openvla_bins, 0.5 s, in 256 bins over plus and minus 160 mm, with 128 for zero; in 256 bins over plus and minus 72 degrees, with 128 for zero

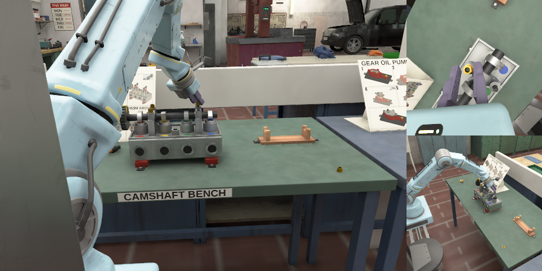R -12 -109 933, 45 56 70, 74 21 -64, 23. Base. Camera 395, -2 -94 -34

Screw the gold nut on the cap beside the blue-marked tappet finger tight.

129 128 129 108 122 146 81 128 128 128
